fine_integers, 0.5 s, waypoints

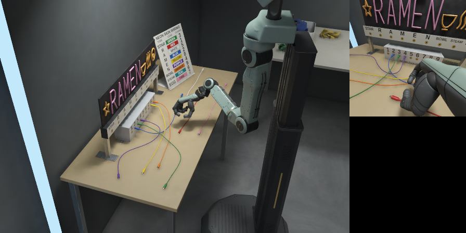R 443 -195 933, 19 45 -87, 95 -32 4, 8, tips 22 37 129, 24 76 131, 8 53 90, -14 48 79. Base. Camera 323 1687 2305, 7 -81 -59, -100 -9 0
44263,-19475,93347,-22742,-16501,-6209,829,2237,3695,12875,2391,7604,13106,780,5265,8969,-1375,4815,7920,0,0,0

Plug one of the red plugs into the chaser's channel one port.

44270,-19499,90435,-22750,-16504,-6207,938,2221,3596,12874,2341,7635,13108,776,5275,8970,-1372,4813,7845,-1,0,2
